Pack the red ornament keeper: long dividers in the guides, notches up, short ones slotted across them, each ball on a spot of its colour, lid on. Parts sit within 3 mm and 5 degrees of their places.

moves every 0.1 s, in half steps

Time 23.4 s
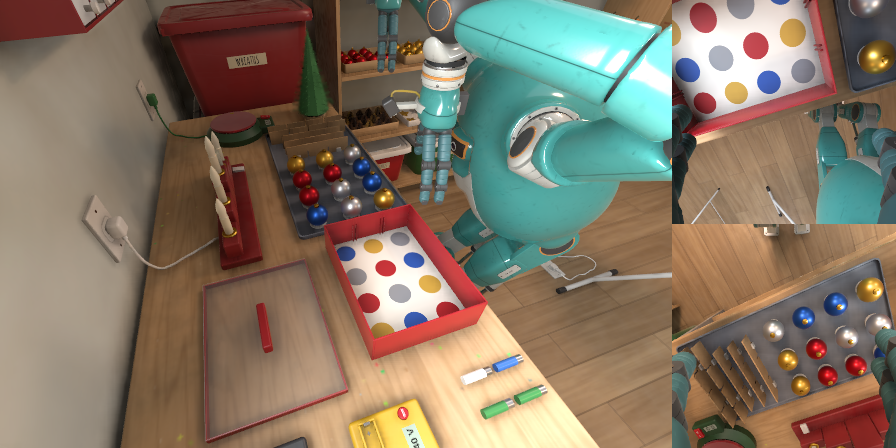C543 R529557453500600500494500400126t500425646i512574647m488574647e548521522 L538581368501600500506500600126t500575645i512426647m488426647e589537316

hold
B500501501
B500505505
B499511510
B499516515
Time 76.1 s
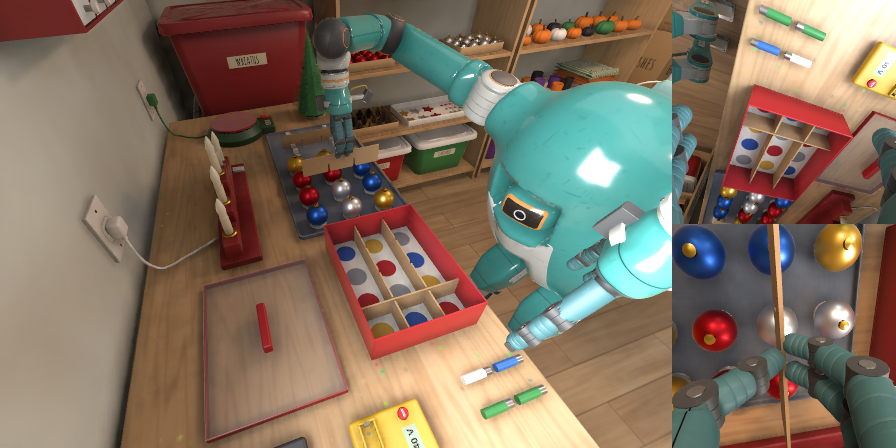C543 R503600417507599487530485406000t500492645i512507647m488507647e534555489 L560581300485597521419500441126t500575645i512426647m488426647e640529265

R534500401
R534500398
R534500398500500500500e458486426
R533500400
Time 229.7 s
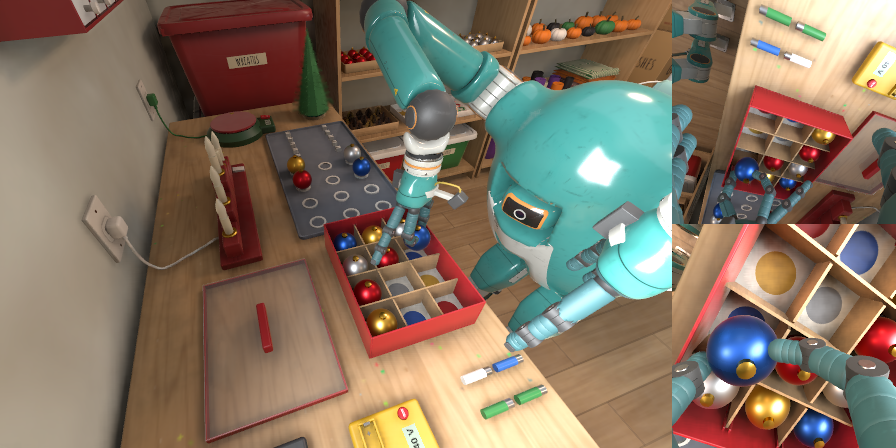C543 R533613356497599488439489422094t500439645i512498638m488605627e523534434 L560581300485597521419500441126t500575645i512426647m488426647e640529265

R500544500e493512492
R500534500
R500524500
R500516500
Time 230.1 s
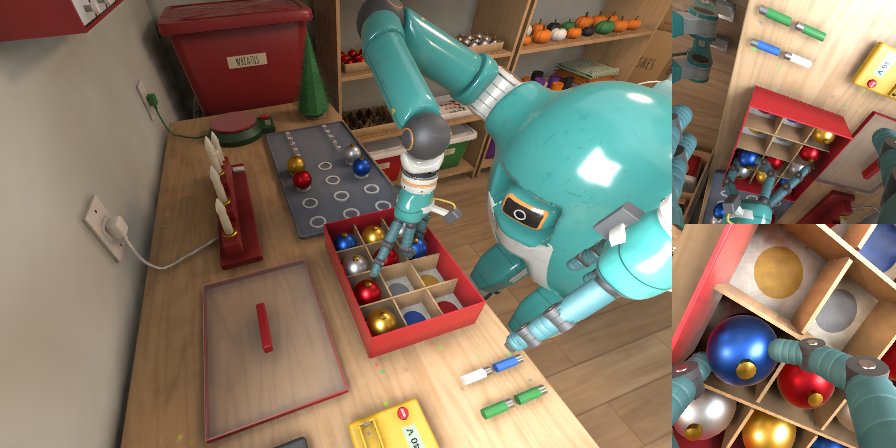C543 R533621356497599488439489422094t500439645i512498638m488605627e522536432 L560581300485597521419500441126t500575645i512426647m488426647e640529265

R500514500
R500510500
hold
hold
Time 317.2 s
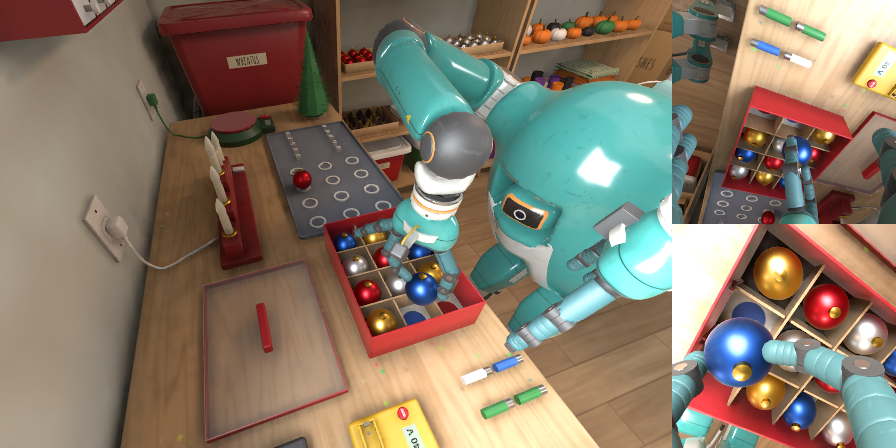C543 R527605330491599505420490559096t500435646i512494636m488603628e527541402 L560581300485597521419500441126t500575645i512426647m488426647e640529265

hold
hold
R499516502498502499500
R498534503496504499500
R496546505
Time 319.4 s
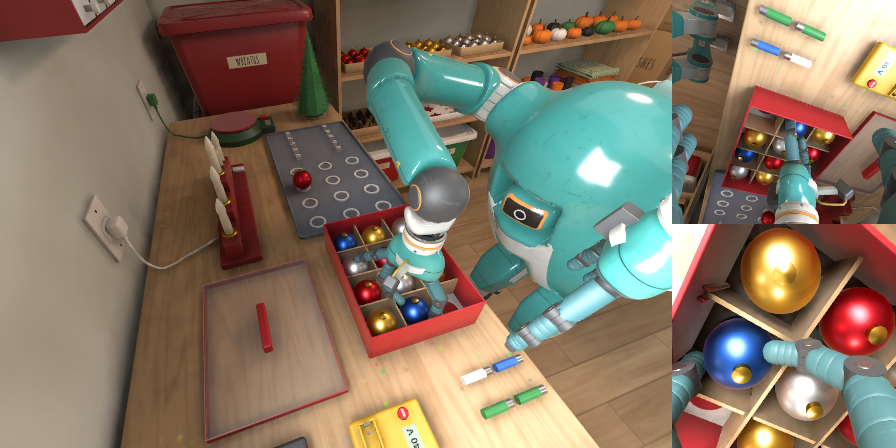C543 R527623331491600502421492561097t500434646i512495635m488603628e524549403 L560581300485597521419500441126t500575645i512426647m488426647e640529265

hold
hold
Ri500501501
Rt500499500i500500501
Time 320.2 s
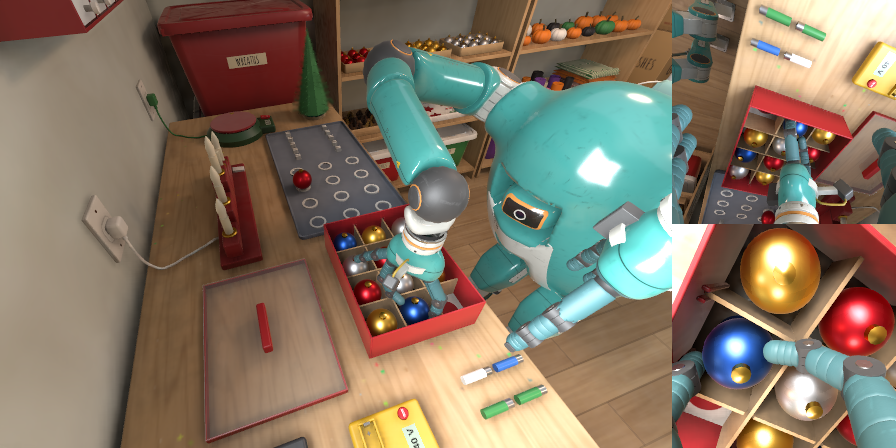C543 R527623331491600502421491561099t500433646i512495636m488603628e524549403 L560581300485597521419500441126t500575645i512426647m488426647e640529265

Rt500499500i500501501
R500498500t500499500i500502501
R500494500
R500492500t500499500i500502501
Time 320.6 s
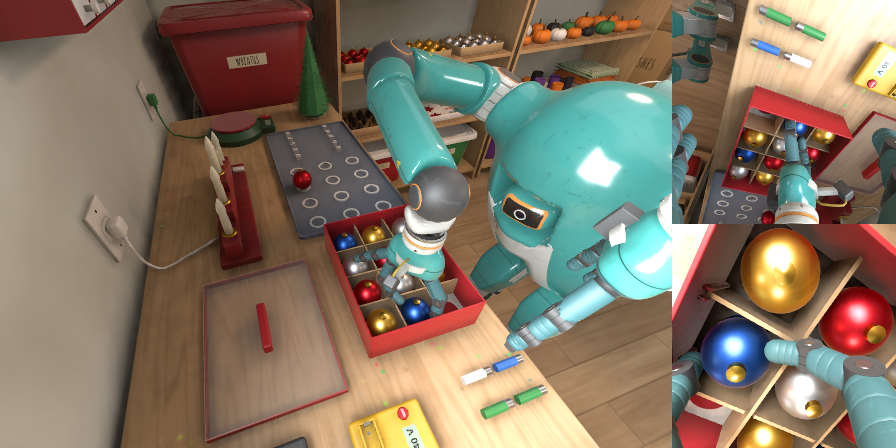C543 R527623331491600502421491561100t500432646i512496637m488603628e524549403 L560581300485597521419500441126t500575645i512426647m488426647e640529265

R500492500
R500488500
R500482500
R501468498
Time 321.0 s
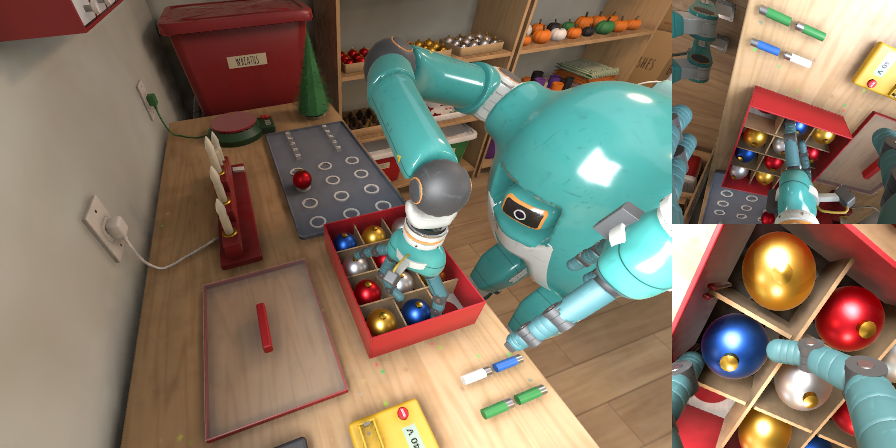C543 R527620331491600502421491561101t500431646i512497637m488603628e524548403 L560581300485597521419500441126t500575645i512426647m488426647e640529265

R499452502
R491442516
R480444533502498501500
R466466559e490474557
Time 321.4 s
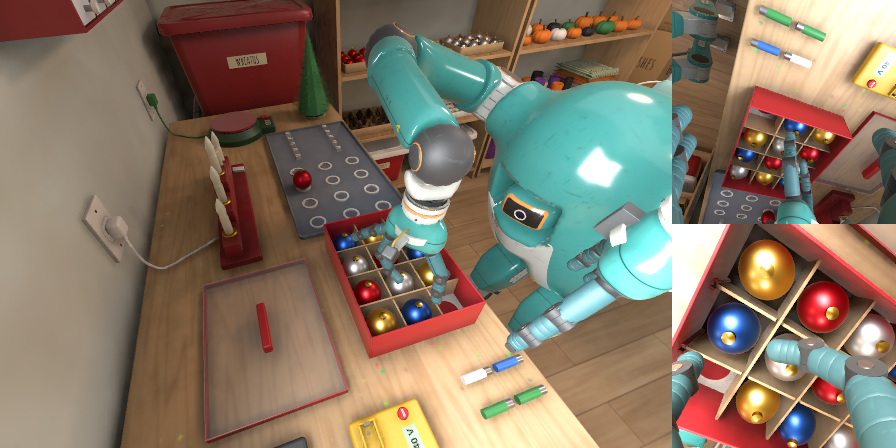C543 R525609334490600502421491560101t500431646i512497637m488603628e524543407 L560581300485597521419500441126t500575645i512426647m488426647e640529265

R453488582502496504500
R448500593502496504500
R447502595503494502500
R447502595505494504500
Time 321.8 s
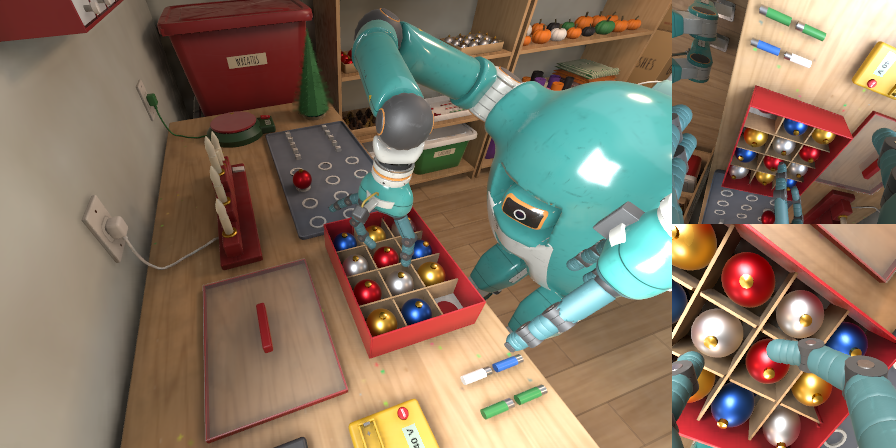C543 R514607353488599503419488557101t500431646i512497637m488603628e520541426 L560581300485597521419500441126t500575645i512426647m488426647e640529265

R447500595505496504500e495498586
R448500596503496502500e501496588
R448500596502496504500
R447500595504496505500
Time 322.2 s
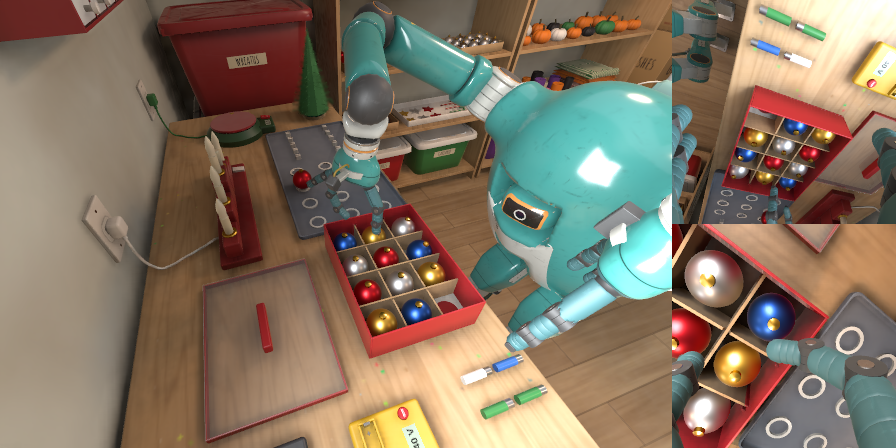C543 R503607373485599504417485554101t500431646i512497637m488603628e519541445 L560580300485597521419500441126t500575645i512426647m488426647e640529265

R447502595505496504500
R448500593503494502500
R448500593503494502500
R447500595504496505500e523508570
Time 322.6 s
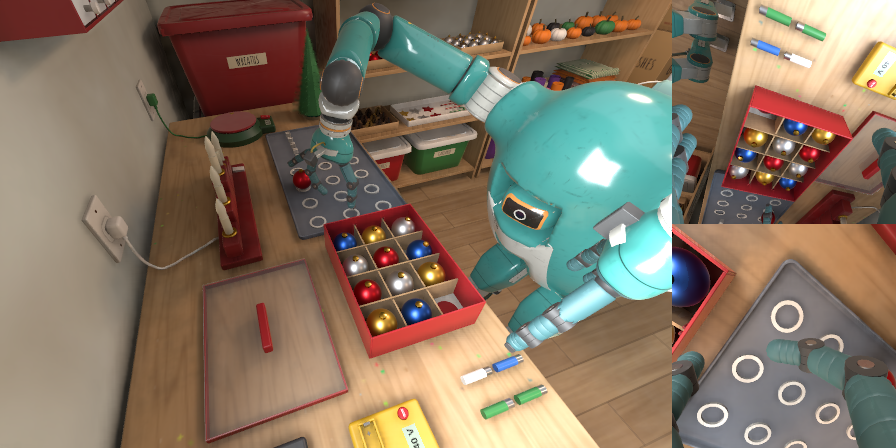C543 R491607393483598506416482551101t500431646i512497637m488603628e522545462 L560581300485597521419500441126t500575645i512426647m488426647e640529265

R448500593504496505500e525506564
R448498593502496504500e524512561
R448500593503496502500e524514555
R448502596505496504500e524514551
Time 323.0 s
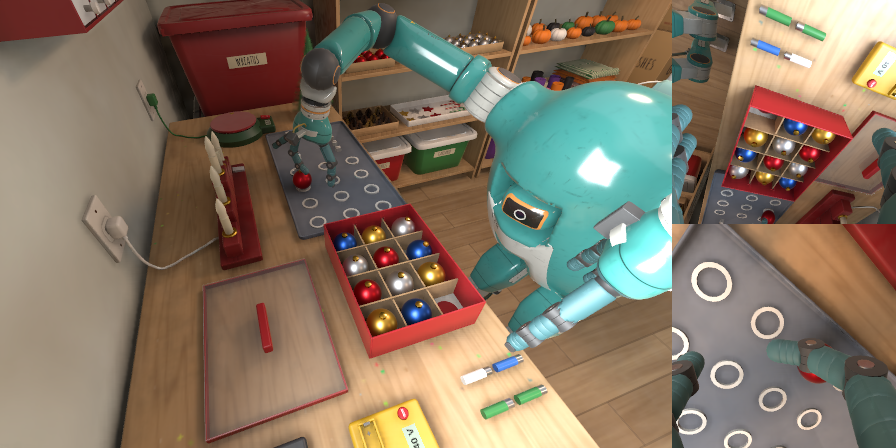C543 R480607413480598507415479548101t500431646i512497637m488603628e527547475 L560581300485597521419500441126t500575645i512426647m488426647e640529265

R449502594504494505500e524514545
R453508582e521514538
R461518568503496502500
R476526542
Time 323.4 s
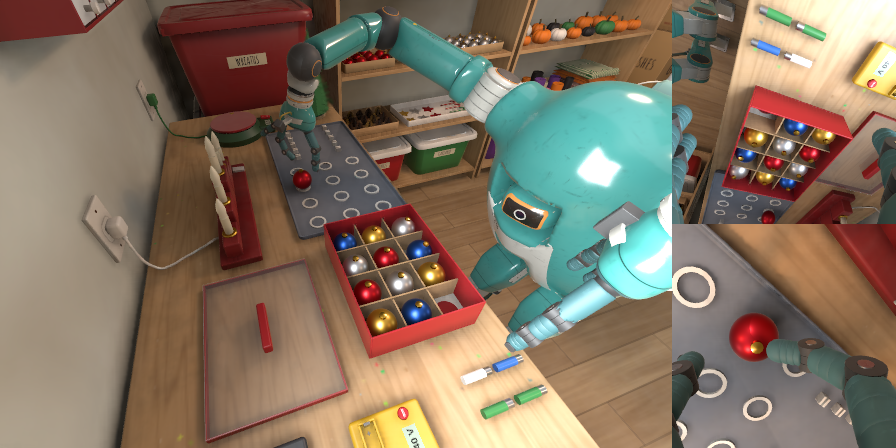C543 R469609431477597508413476544101t500431646i512497637m488603628e532550484 L560581300485597521419500441126t500575645i512426647m488426647e640529265

R491526516
R499518504
R500506500
hold
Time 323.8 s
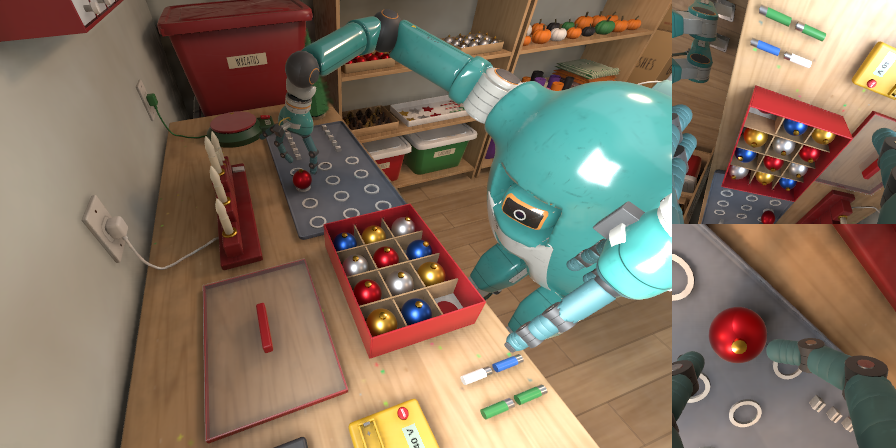C543 R468613433477597508413476544101t500431646i512497637m488603628e532552485 L560581300485597521419500441126t500575645i512426647m488426647e640529265

hold
R502516497t500501500i500501502
R505532496497500500500
R504536498i500501502
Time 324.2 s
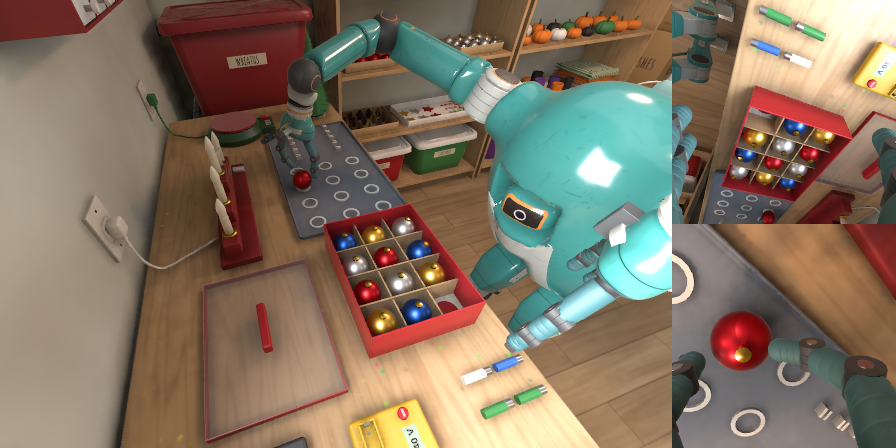C543 R469617433477597507413476544101t500432646i512498639m488603628e531553485 L560581300485597521419500441126t500575645i512426647m488426647e640529265

R501528498i500501502
R500522500i500501501
R497516500
hold
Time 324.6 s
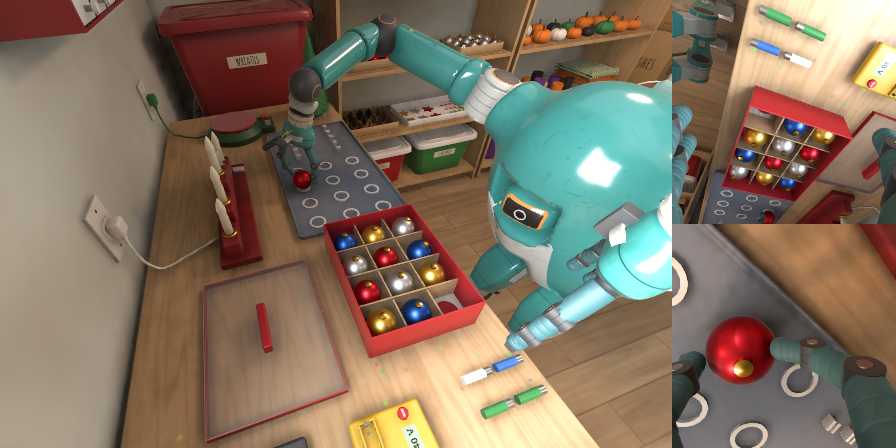C543 R469621433477597507413476544101t500432646i512499640m488603628e531554485 L560581300485597521419500441126t500575645i512426647m488426647e640529265

R499502502
hold
R500500500
Rt500503500i500496497
hold
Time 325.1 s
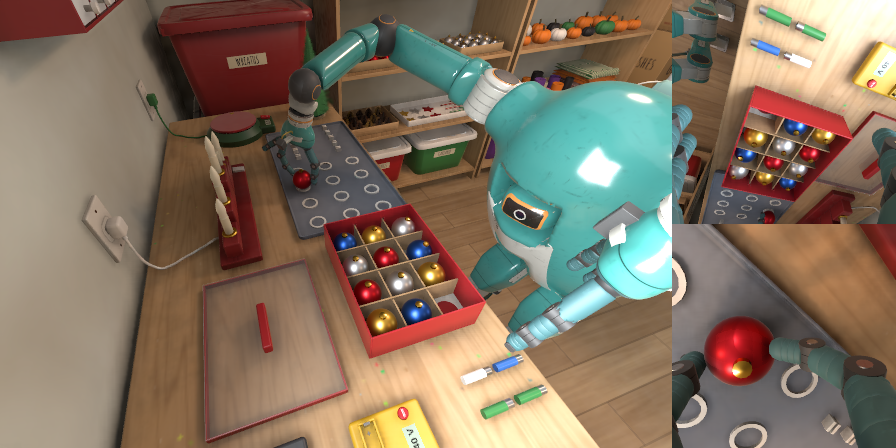C543 R469622433477597507413476544099t500434646i512497639m488603628e531554485 L560581300485597521419500441126t500575645i512426647m488426647e640529265

Rt500503500
Rt500504500i500497498
Ri500498498
Rt500503499i500497497
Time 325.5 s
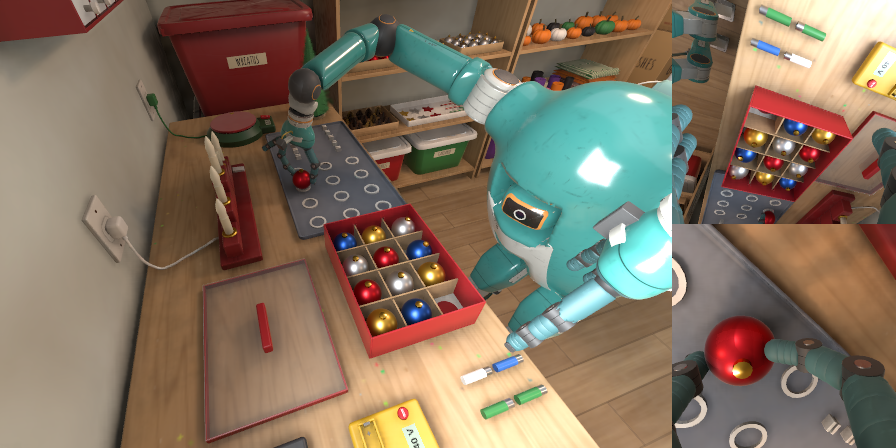C543 R469622433477597507413476544095t500437646i512495637m488603628e531554485 L560581300485597521419500441126t500575645i512426647m488426647e640529265

Ri500496497
Rt500503500i500495497
Rt500507500i500494496
Rt500509501
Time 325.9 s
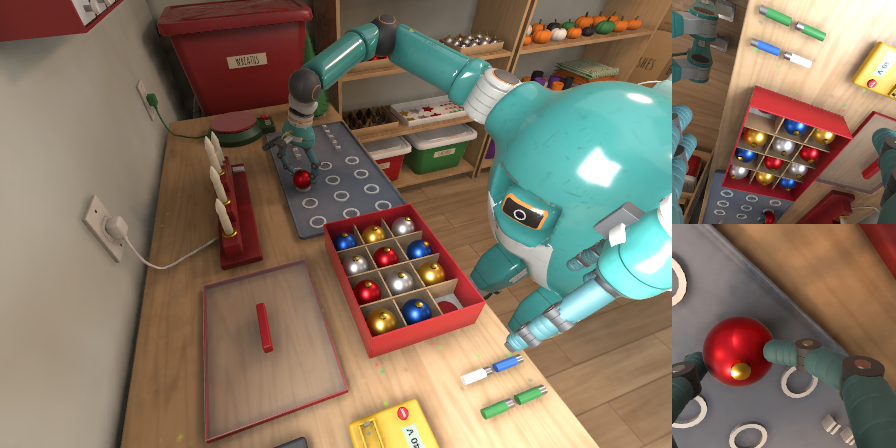C543 R469622433477597507413476544095t500437644i512495637m488603628e531554485 L560581300485597521419500441126t500575645i512426647m488426647e640529265

Rt500511502
hold
hold
R500490500
R500478500
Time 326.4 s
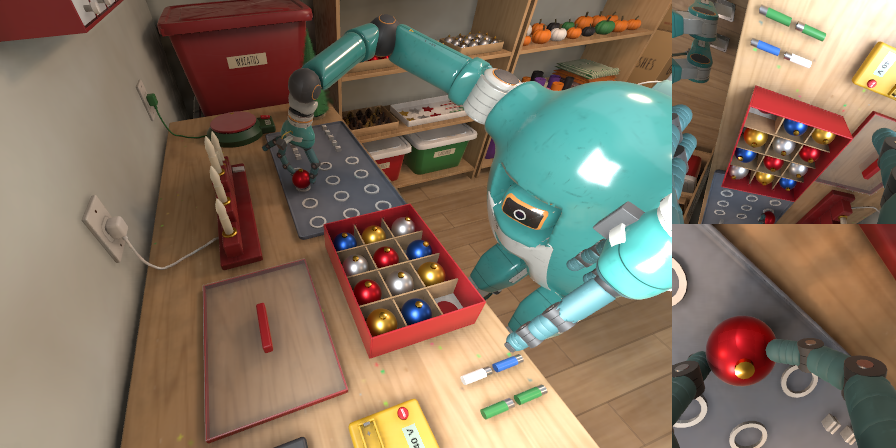C543 R469621433477597507413476544094t500439645i512497638m488603628e531554485 L560581300485597521419500441126t500575645i512426647m488426647e640529265

R500464500
R501450498
R507428490e505476494
R518418476e504468488
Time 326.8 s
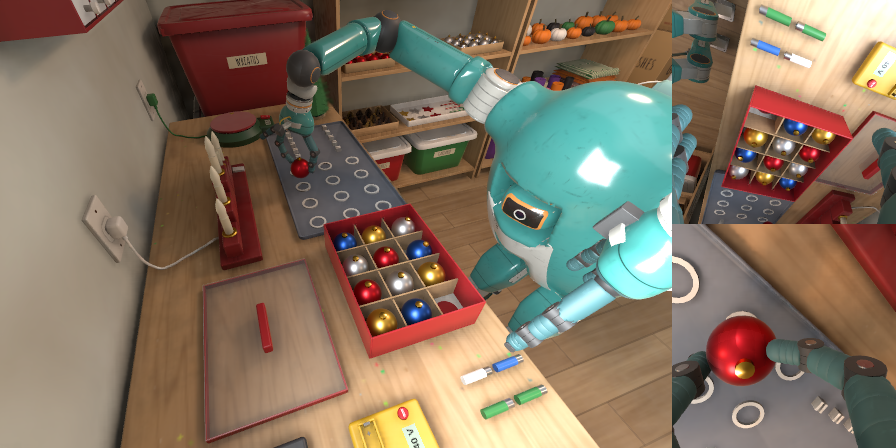C543 R469610432477597507413476544094t500439645i512497638m488603628e532551485 L560581300485597521419500441126t500575645i512426647m488426647e640529265

R538438449501502498500e496474479
R557472423500504497500e488476469
R564492411498506496500
R565496409498506496500
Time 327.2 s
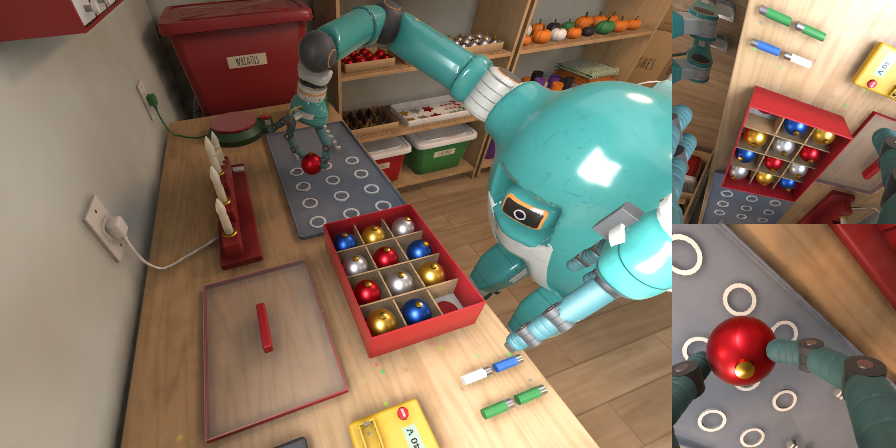C543 R480601418478597507414477546094t500439645i512497638m488603628e530546479 L560581300485597521419500441126t500575645i512426647m488426647e640529265

R568500409499504494500
R567500410498504496500
R567500410496504495500e480480440
R567500407496504495500e482478434
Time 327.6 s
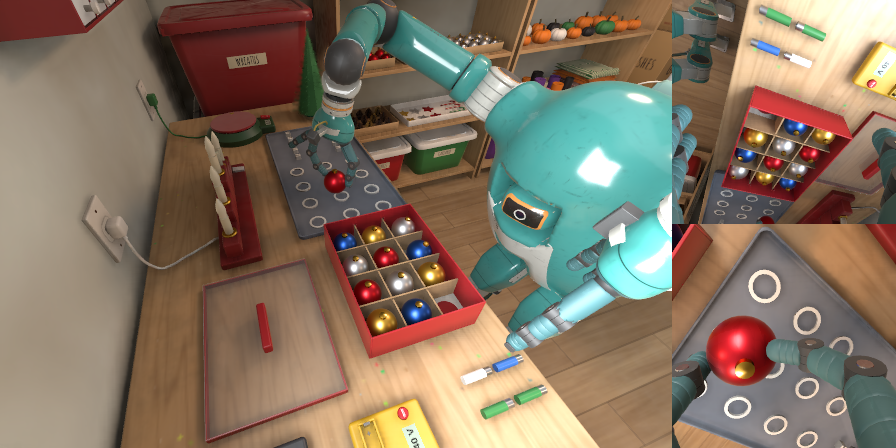C543 R495602399481598507415480549094t500439645i512497638m488603628e525542467 L560581300485597521419500441126t500575645i512426647m488426647e640529265

R567500410498504496500e482480427
R567500410498504496500e485482424
R567498410498504496500e488482419
R567500410498504496500e492484417
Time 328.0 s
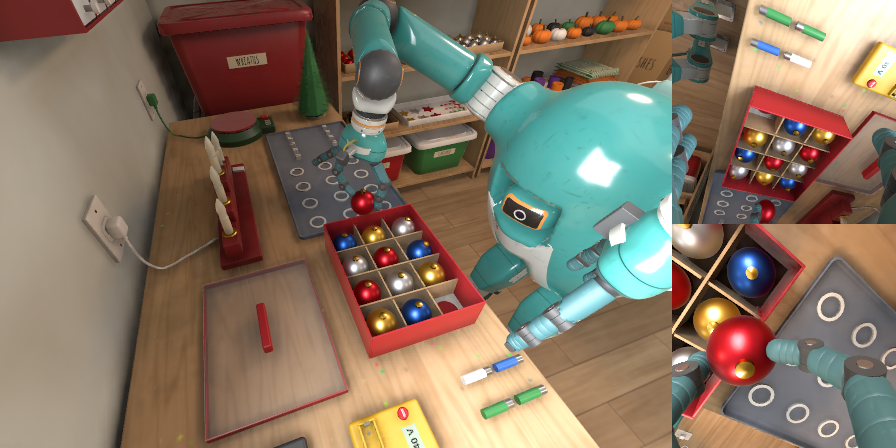C543 R509602380484598507417483552094t500439645i512497638m488603628e522538451 L560581300485597521419500441126t500575645i512426647m488426647e640529265

R568500409498504496500e497484413
R568500409496504495500e501488411
R567498410496504495500e507490410
R567500410498504496500e512492407
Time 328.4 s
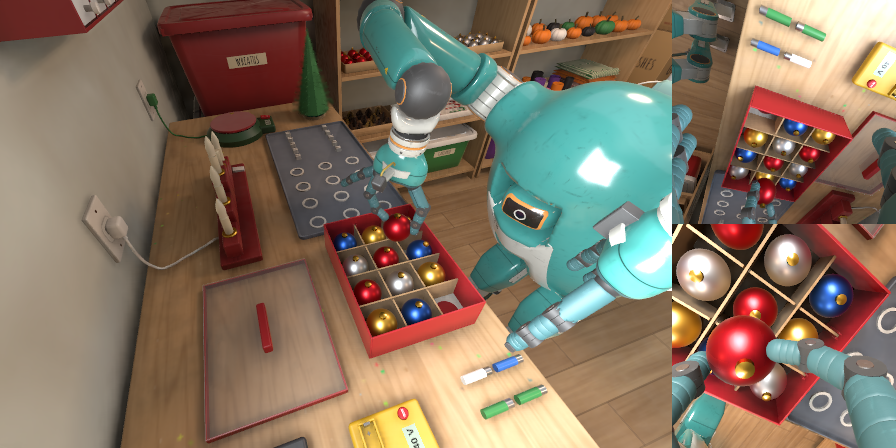C543 R524601360487599506418486555094t500439645i512497638m488603628e523535431 L560581300485597521419500441126t500575645i512426647m488426647e640529265

R566500412498504496500e518494409
R567500410498504496500
R561500418497504498500
R554502428497504498500
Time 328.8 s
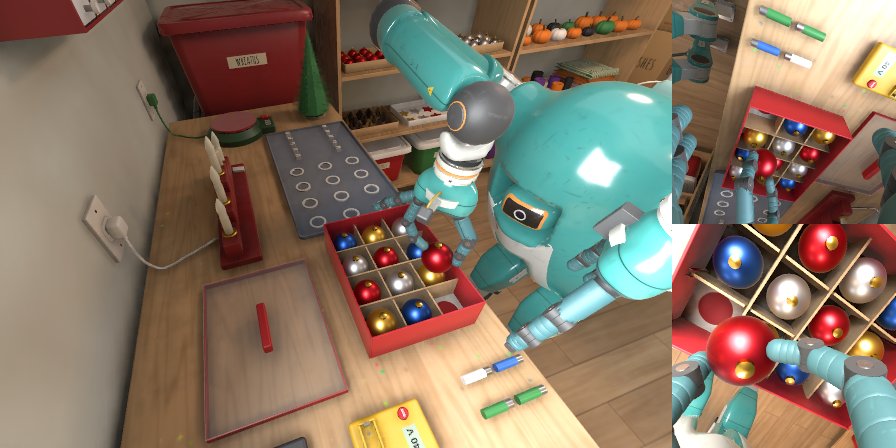C543 R538602342490599506419488558094t500439645i512497638m488603628e527534412 L560581300485597521419500441126t500575645i512426647m488426647e640529265

R536512452
R517520478
R505516494
R501506498498500499500
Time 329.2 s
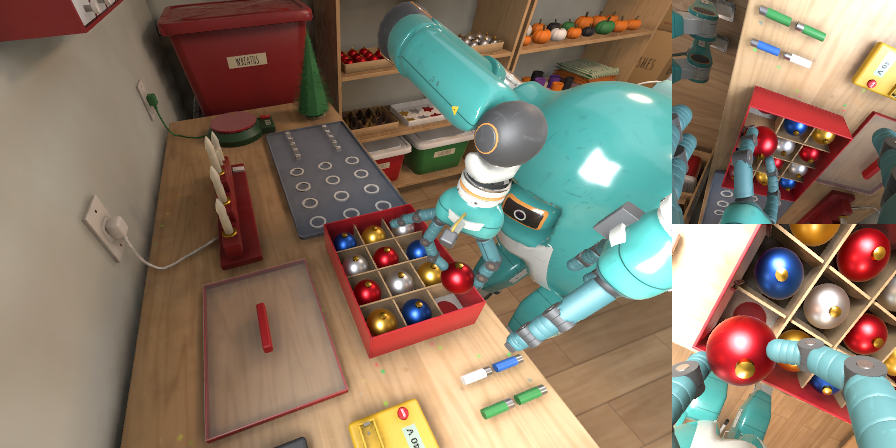C543 R543604335490599505420489559094t500439645i512497638m488603628e530536404 L560581300485597521419500441126t500575645i512426647m488426647e640529265

hold
hold
R500516503499502502500
R500534503499504502500
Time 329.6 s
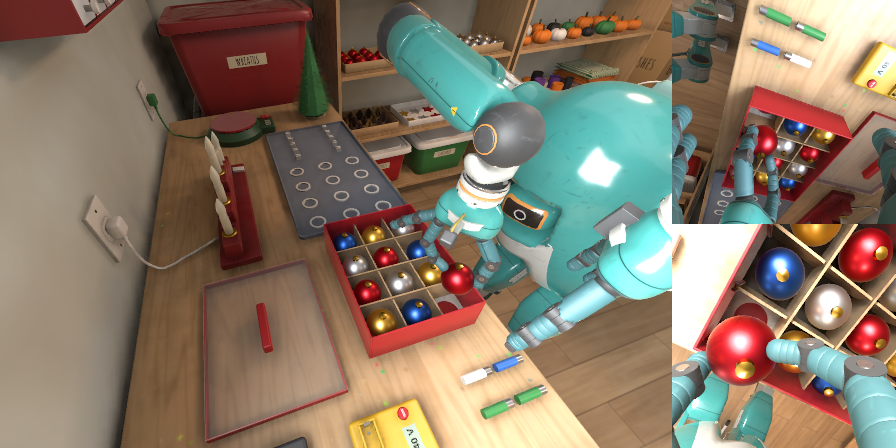C543 R543606335490599504420490560094t500439645i512497638m488603628e529537405 L560581300485597521419500441126t500575645i512426647m488426647e640529265

R500546503499504502500e496510495
R500548503500504503500
R502548501
R500546500
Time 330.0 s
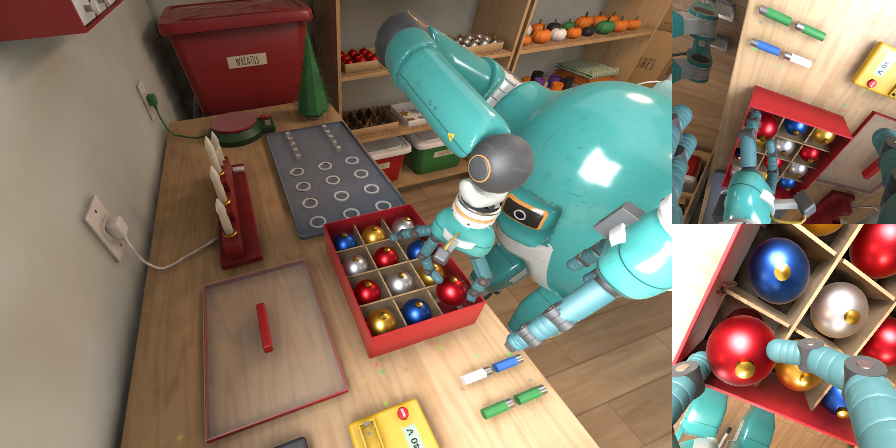C543 R544616336489599505422489562094t500439645i512497638m488603628e528540403 L560581300485597521419500441126t500575645i512426647m488426647e640529265

R499536502
R500524500
R500516500
R500514500
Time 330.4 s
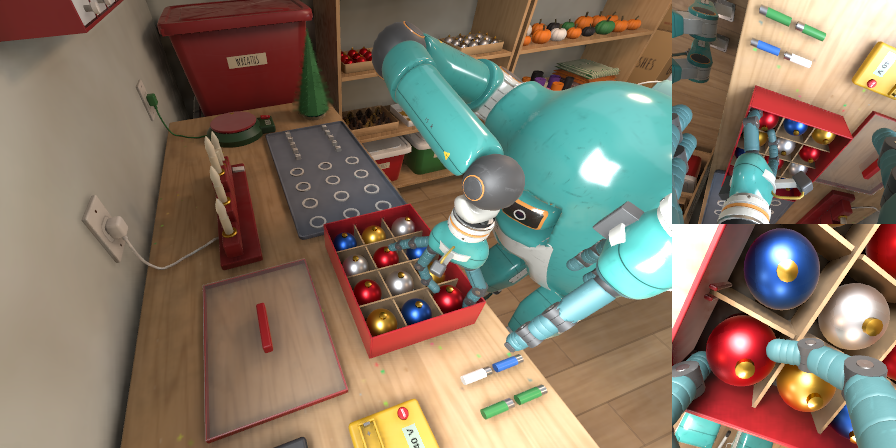C543 R544622336489599505422489562094t500439645i512497638m488603628e527543402 L560581300485597521419500441126t500575645i512426647m488426647e640529265

hold
hold
R500500500t500502501i500495497
Ri500494496
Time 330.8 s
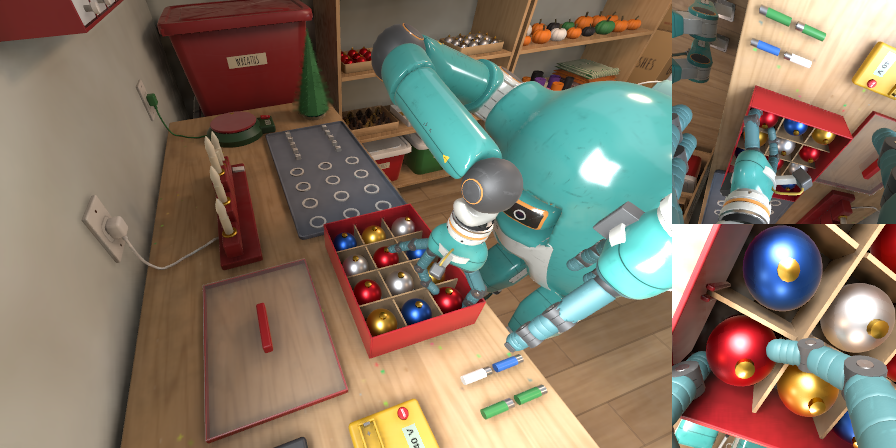C543 R544623336489599504422489562094t500438645i512497638m488603628e527543402 L560581300485597521419500441126t500575645i512426647m488426647e640529265

Rt500501501i500498499
Ri500499500
hold
hold
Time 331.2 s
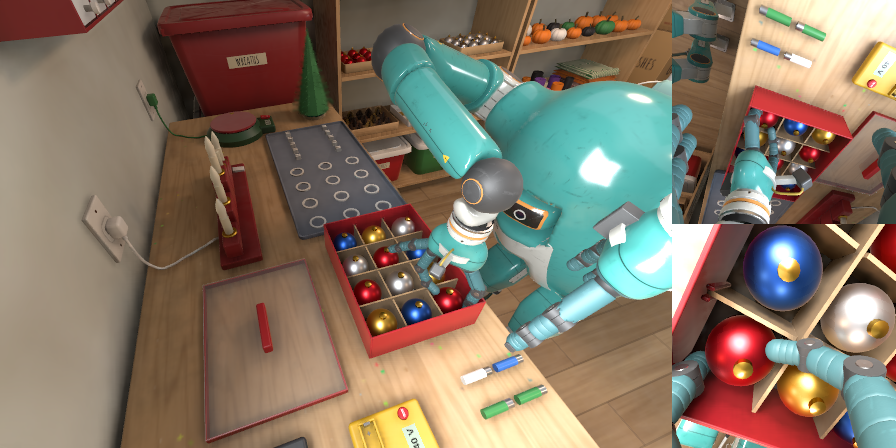C543 R544623336489599504422489562095t500437646i512496638m488603628e527543402 L560581300485597521419500441126t500575645i512426647m488426647e640529265

Rt500501501i500501501
hold
Ri500502501
Rt500499500
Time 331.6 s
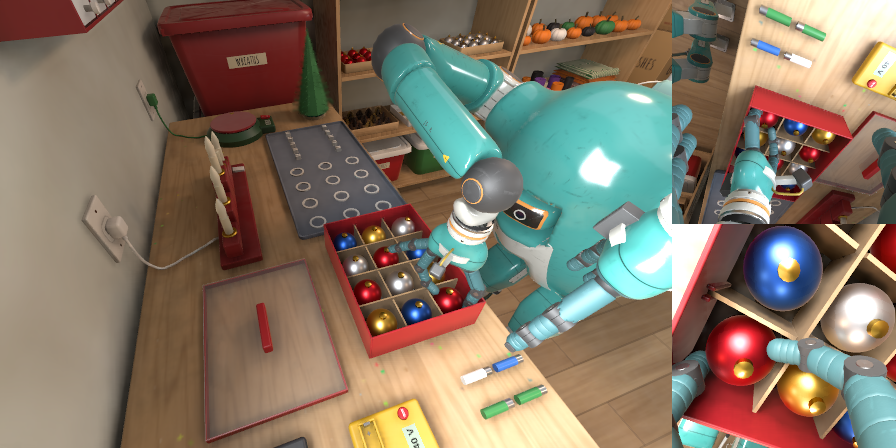C543 R544623336489599504422489562096t500437646i512497638m488603628e527543402 L560581300485597521419500441126t500575645i512426647m488426647e640529265

Rt500498499
Rt500497499i500501501
hold
Rt500499500i500500501
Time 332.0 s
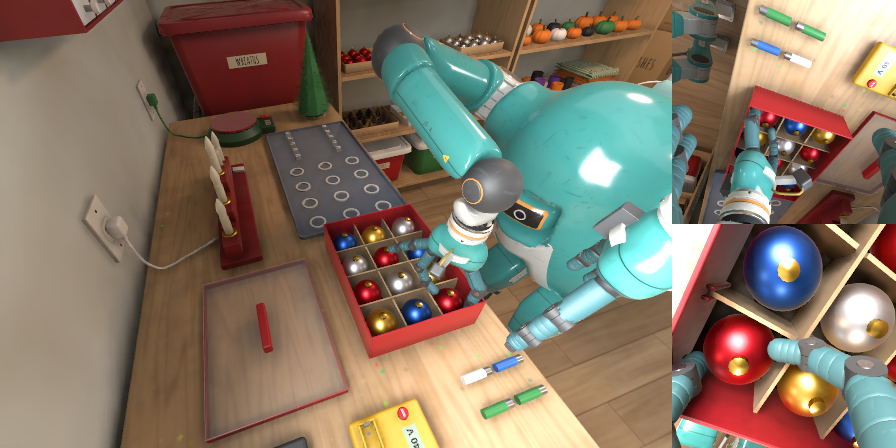C543 R544623336489599504422489562098t500434646i512497638m488603628e527543402 L560581300485597521419500441126t500575645i512426647m488426647e640529265

hold
hold
hold
R500498500i500502500
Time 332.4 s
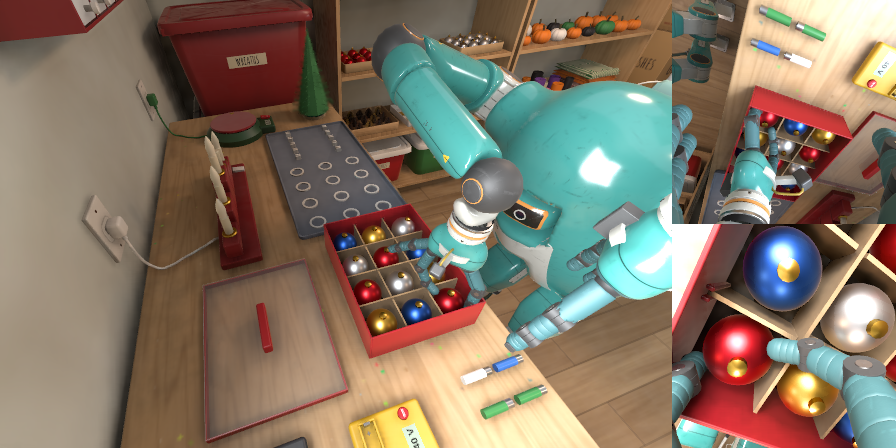C543 R544623336489599504422489562099t500434646i512497639m488603628e527543402 L560581300485597521419500441126t500575645i512426647m488426647e640529265

R500496500i500501500
R500494500
R500494500
R500492500i500500501
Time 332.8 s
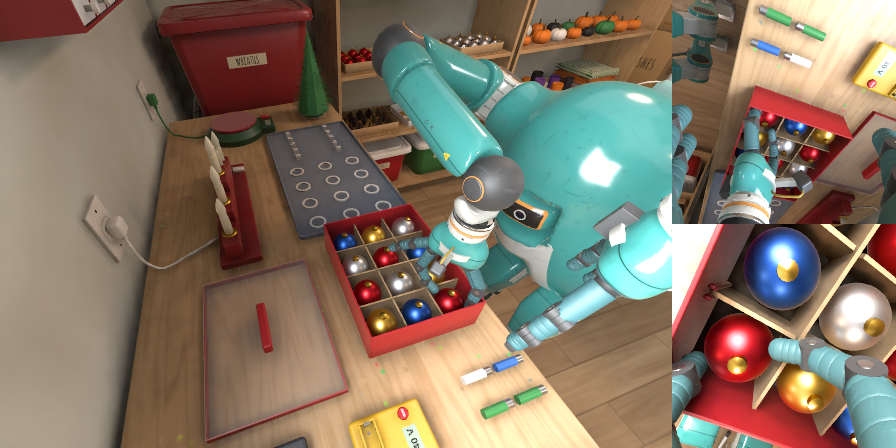C543 R544622336489599504422489562099t500434646i512498639m488603628e527543402 L560581300485597521419500441126t500575645i512426647m488426647e640529265

R500490500
R500480500t500499500i500501501
R500468500
R500456500
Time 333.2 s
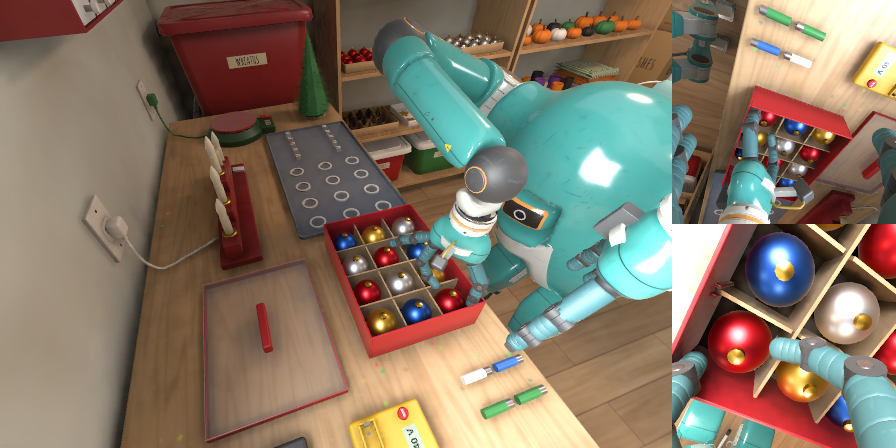C543 R544617336489599504422489562100t500433646i512499640m488603628e528541403 L560581300485597521419500441126t500575645i512426647m488426647e640529265

R500452500t500499500
R500456500e511474508
R500464500
R500480500t500499500
